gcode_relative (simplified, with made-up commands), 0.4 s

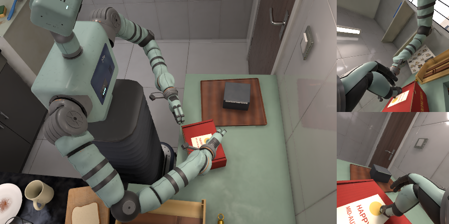R 486 -72 903, -1 51 -86, 67 65 37, 47, tips 13 9 104, 18 69 105, 4 69 105. L 334 -26 944, 28 -71 -64, -44 50 -75, 15, tips 13 -25 105, 17 -53 105, 4 -53 105. Base. Camera 472 -558 1873, -17 52 -84, 98 13 -12

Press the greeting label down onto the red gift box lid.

T1 G91 G1 X-1.7 Y-0.1 Z6.8 A0.0 B0.0 C0.0 S48.9
T1 M100 (thumb) 0.2 0.7 1.0
